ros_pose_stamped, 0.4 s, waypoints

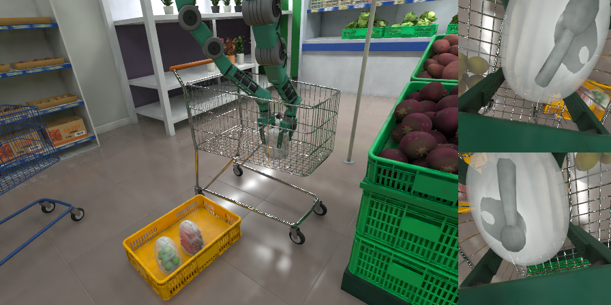R 351 -80 607, -3 16 -99, 99 17 0, 104. L 333 19 606, 3 -17 -98, -99 -16 0, 104. Base. Camera -677 -921 1220, 54 71 -45, 77 -63 -7
right_pose: {position: {x: 0.3509, y: -0.0799, z: 0.6066}, orientation: {x: -0.643, y: -0.761, z: -0.054, w: 0.064}}
right_gripper: {position: 0.1040}
left_pose: {position: {x: 0.3334, y: 0.0195, z: 0.6061}, orientation: {x: 0.759, y: -0.645, z: 0.066, w: 0.059}}
left_gripper: {position: 0.1040}
base: {forward: 0.0000, left: 0.0000, turn_left: 0.000}

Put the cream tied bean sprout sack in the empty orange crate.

right_pose: {position: {x: 0.3502, y: -0.0680, z: 0.6068}, orientation: {x: -0.643, y: -0.761, z: -0.057, w: 0.065}}
right_gripper: {position: 0.0940}
left_pose: {position: {x: 0.3353, y: 0.0079, z: 0.6061}, orientation: {x: 0.759, y: -0.645, z: 0.067, w: 0.060}}
left_gripper: {position: 0.0940}
base: {forward: -0.0002, left: 0.0001, turn_left: 0.000}
